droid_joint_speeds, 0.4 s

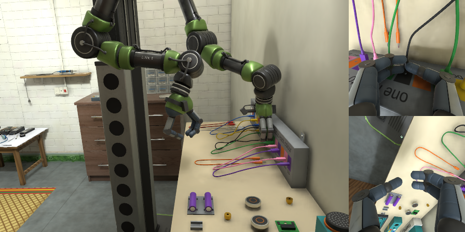R joints 3 -40 122 -23 -104 -44, 178 -257 917, 14 8 -99, 75 64 16, 16, tips 0 -17 129, 12 16 131, -12 16 130. L joints -42 20 56 -17 -92 -42, 442 -103 853, 4 -29 -96, -6 96 -29, 0, tips 0 6 125, 12 -9 130, -12 -11 131. Torso joints 801. Base. Camera 321 -1067 1225, -21 94 -27, 98 20 -5

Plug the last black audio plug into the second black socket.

[0.00, -0.01, 0.01, 0.00, 0.01, 0.00, 0.88, 0.000, 0.000, 0.000, 0.000, 0.000, 0.000, 0.000, 0.000, 0.000, -0.01, -0.03, 0.05, 0.00, -0.02, 0.01, 1.00, 0.000, 0.000, 0.000, 0.000, 0.000, 0.000, 0.000, 0.000, 0.000, 0.000, 0.001, 0.000, 0.001]
